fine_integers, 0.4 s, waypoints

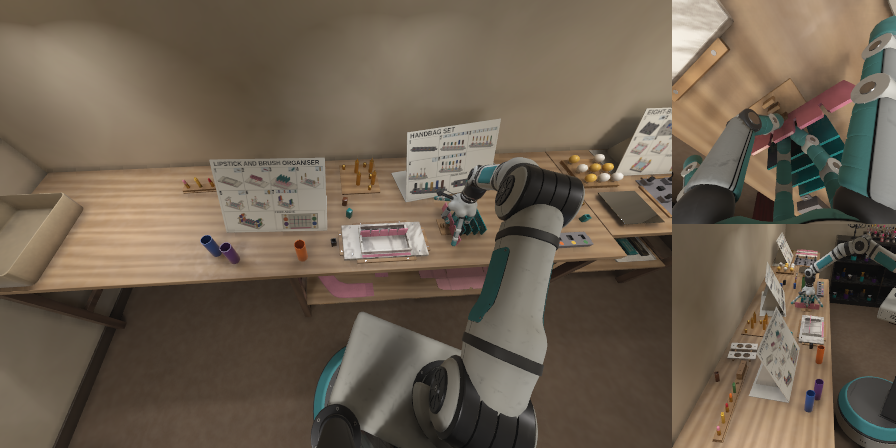R 713 -25 844, 0 0 -100, 43 -90 0, 14, tips 0 -15 147, 113 -37 129, 9 12 146, -9 13 147, -112 -37 129. Base. Camera 10 213 1676, 52 20 -83, 36 -93 0
71257,-2498,84398,-30628,-6885,-25,1419,0,-1469,14650,11286,-3661,12918,881,1211,14626,-925,1256,14706,-11239,-3671,12939,0,0,0

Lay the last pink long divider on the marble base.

71267,-2496,84464,-30630,-6889,-44,417,0,-969,14650,11211,-3649,12952,581,912,14626,-521,762,14606,-11167,-3659,12971,-1,0,0
